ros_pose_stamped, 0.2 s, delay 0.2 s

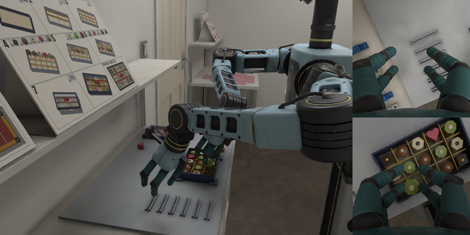R 374 46 906, 38 -19 -91, -44 -90 1, 22, tips 19 -19 131, 19 19 131, -19 20 131, -19 -20 131. L 461 313 943, 38 -18 -91, -42 -91 1, 48, tips 19 32 131, 19 -32 131, -19 -32 131, -19 32 131. Base. Camera 250 999 1364, 22 -92 -32, -97 -23 1
right_pose: {position: {x: 0.3738, y: 0.0457, z: 0.9056}, orientation: {x: 0.952, y: -0.217, z: 0.211, w: 0.053}}
right_gripper: {position: 0.0217}
right_thumb: {thumb_x: 0.0186, thumb_y: -0.0189, thumb_z: 0.1308}
right_index: {index_x: 0.0186, index_y: 0.0190, index_z: 0.1311}
right_middle: {middle_x: -0.0186, middle_y: 0.0200, middle_z: 0.1313}
right_ring: {ring_x: -0.0186, ring_y: -0.0195, ring_z: 0.1315}
left_pose: {position: {x: 0.4611, y: 0.3127, z: 0.9428}, orientation: {x: 0.954, y: -0.209, z: 0.210, w: 0.049}}
left_gripper: {position: 0.0477}
left_thumb: {thumb_x: 0.0187, thumb_y: 0.0321, thumb_z: 0.1312}
left_index: {index_x: 0.0186, index_y: -0.0317, index_z: 0.1313}
left_middle: {middle_x: -0.0186, middle_y: -0.0315, middle_z: 0.1311}
left_ring: {ring_x: -0.0186, ring_y: 0.0316, ring_z: 0.1311}
base: {forward: 0.0000, left: 0.0000, turn_left: 0.000}

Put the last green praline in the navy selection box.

right_pose: {position: {x: 0.3701, y: 0.0733, z: 0.8967}, orientation: {x: 0.957, y: -0.189, z: 0.214, w: 0.042}}
right_gripper: {position: 0.0216}
right_thumb: {thumb_x: 0.0186, thumb_y: -0.0189, thumb_z: 0.1305}
right_middle: {middle_x: -0.0186, middle_y: 0.0099, middle_z: 0.1295}
right_ring: {ring_x: -0.0186, ring_y: -0.0105, ring_z: 0.1283}
left_pose: {position: {x: 0.4611, y: 0.3125, z: 0.9429}, orientation: {x: 0.954, y: -0.208, z: 0.210, w: 0.049}}
left_gripper: {position: 0.0483}
left_index: {index_x: 0.0186, index_y: -0.0326, index_z: 0.1311}
left_middle: {middle_x: -0.0186, middle_y: -0.0311, middle_z: 0.1305}
left_ring: {ring_x: -0.0186, ring_y: 0.0312, ring_z: 0.1305}
